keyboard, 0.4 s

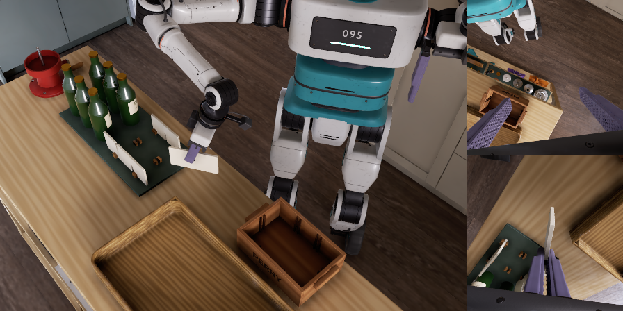R -115 985 856, -34 94 10, -26 0 -97, 5. L 438 680 744, 0 100 0, 97 0 -24, 128. Base. Camera 1140, 0 75 66, 100 0 0

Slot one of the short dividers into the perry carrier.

R> d71 f1 s66 q15 x5
